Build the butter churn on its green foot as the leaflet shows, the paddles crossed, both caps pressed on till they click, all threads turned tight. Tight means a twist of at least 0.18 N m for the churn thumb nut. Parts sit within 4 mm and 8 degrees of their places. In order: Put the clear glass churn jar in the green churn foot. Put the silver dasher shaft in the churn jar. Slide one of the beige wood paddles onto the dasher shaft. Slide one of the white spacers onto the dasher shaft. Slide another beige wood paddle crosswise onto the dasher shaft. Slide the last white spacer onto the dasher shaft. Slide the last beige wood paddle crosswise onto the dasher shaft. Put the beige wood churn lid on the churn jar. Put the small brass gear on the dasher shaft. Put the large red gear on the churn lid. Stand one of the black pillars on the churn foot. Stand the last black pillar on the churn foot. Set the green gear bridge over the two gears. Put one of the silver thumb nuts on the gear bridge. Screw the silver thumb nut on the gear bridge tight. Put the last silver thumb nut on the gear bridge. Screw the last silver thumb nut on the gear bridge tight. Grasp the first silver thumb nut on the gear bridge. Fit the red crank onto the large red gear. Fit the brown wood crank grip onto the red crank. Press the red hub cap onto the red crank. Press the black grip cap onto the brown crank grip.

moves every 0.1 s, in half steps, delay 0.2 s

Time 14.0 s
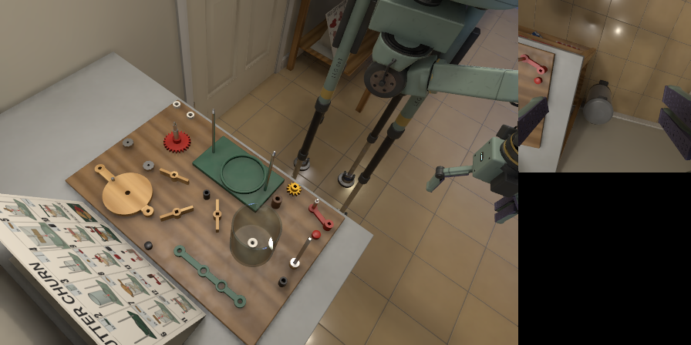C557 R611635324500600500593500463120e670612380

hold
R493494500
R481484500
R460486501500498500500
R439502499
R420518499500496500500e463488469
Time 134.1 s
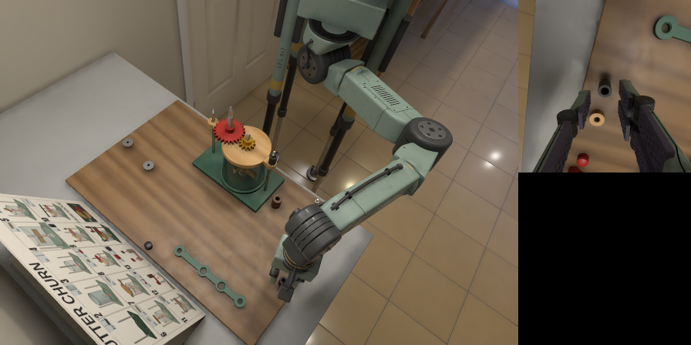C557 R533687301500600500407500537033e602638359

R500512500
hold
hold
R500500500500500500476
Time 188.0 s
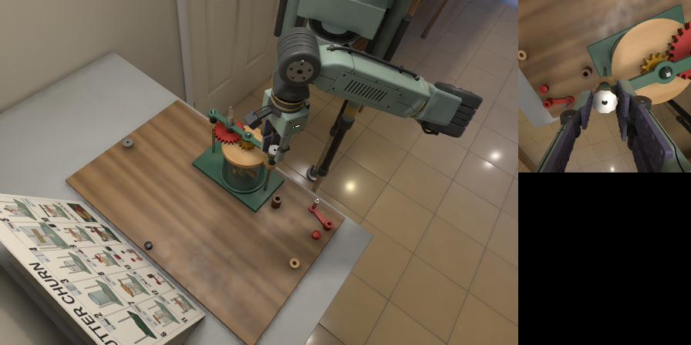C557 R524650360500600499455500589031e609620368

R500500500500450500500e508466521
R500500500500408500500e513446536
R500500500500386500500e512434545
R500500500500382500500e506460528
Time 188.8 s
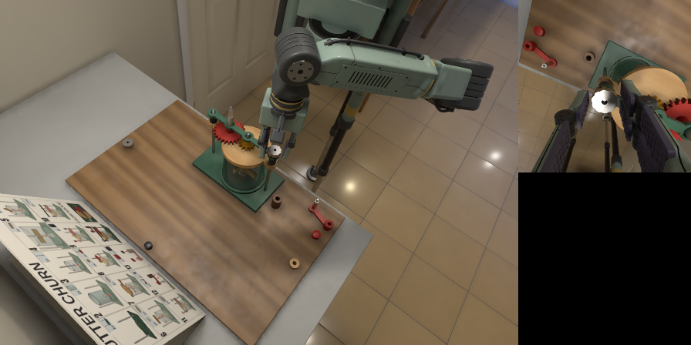C557 R524651360501600500401501513037e611609375

R500500500500380500500e500502500
R500500500500382500500e502510494
R500500500500384500500e501502498
R502500501500384500500e501496503
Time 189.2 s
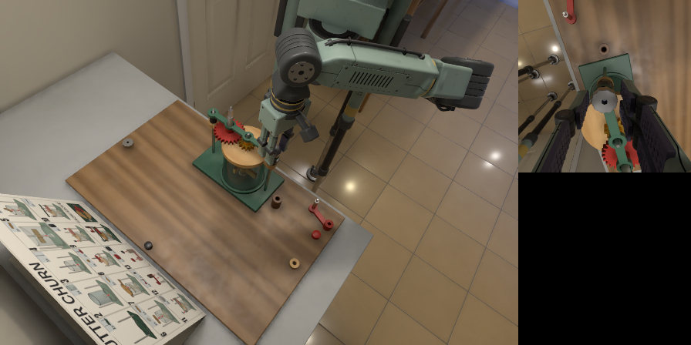C557 R524651360500600500427500431037e611608376

R502500501500382500500e501498503
R500500500500384500500e500502500
R500500500500384500500e498500499
R499500502500382500500e499502497
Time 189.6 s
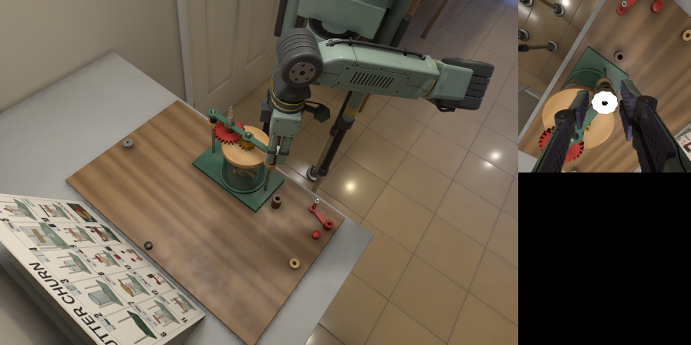C557 R524651361500600500505500400037e611609376

R499500502500382500500e499504497
R500500500500382500500e499504497
R500500500500382500500e501498503
R500500500500384500500e501498503
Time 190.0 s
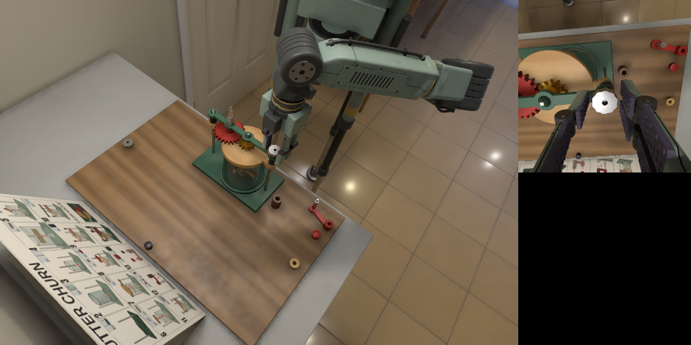C557 R524651361500600500580500439037e611609375

R500500500500382500500e501502498
R498500499500382500500e500506496
R500500500500382500500e501496503
R500500500500390500481e501496503
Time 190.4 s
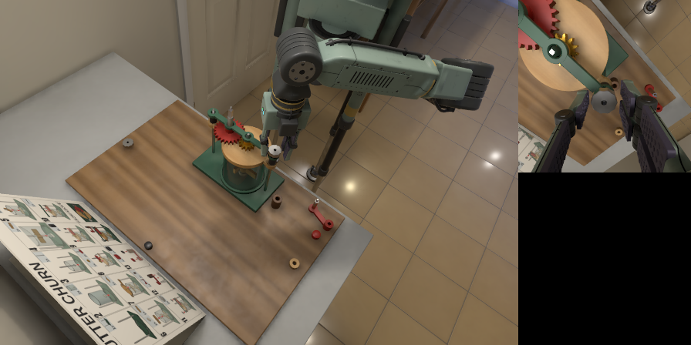C557 R524650361500600500598500522037e611609376

R500500500500434500500
R500502500500474500500
R500500500
hold
